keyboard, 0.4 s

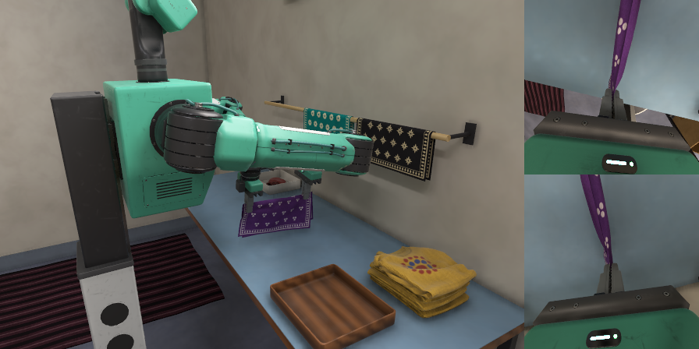R 151 490 1231, -8 99 14, -45 -16 88, 2. L -60 490 1121, -8 99 12, 44 14 -88, 2. Base. Camera 637, -1 31 95, 100 3 0

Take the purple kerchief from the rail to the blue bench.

R> d13 f28 s25 i7 j3 z2 L> d12 f28 s24 i7 j3 x2
